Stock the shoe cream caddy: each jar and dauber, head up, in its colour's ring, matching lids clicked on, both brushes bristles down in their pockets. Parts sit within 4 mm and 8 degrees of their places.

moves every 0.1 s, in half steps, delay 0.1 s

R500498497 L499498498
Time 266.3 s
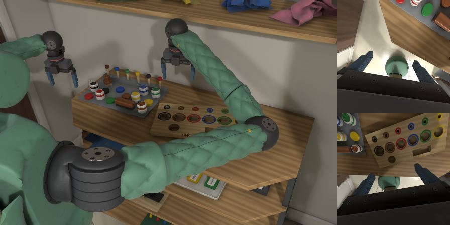C537 R502675539500600500597500475110e564670441 L371688559500600500597500475110e253648517

L498496497
L495496496 B500500499
L492496496 B500500497
R498496497 L489498499500498500500 B500500496
L486498498 B500500495
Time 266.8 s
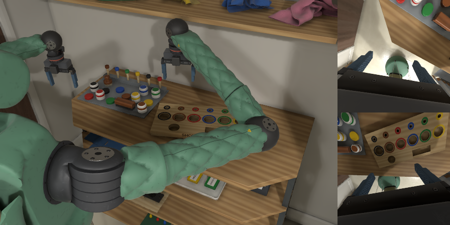C537 R503675538500600500597500475110e564670440 L371688559500600500597500475110e252648517

R499496498 L482498496500496500500 B500499494
L479496496 B500499492
L476496496500496500500 B500499491
L474496495500496500500 B500500489
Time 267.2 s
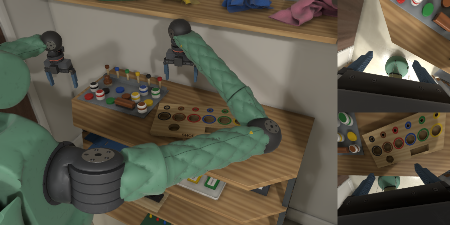C537 R506675536500600500596500473110e566670437 L371688559500600500597500475110e252648518

L468498494500496500500 B500500488
L464498495500494500500 B500499487
L461498495500494500500 B500499486
L461496495500494500500 B500499485
